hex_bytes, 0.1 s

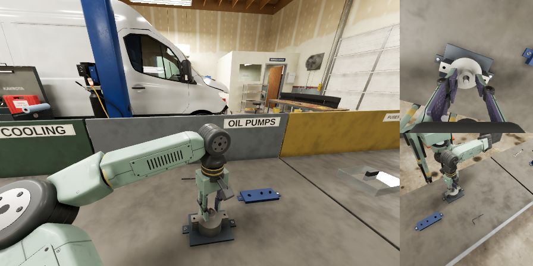R 36 381 317, 0 100 0, 90 0 45, 38. Base. Camera 465, 0 35 94, 100 0 0

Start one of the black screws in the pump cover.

8058497777FD800759DC9800800800
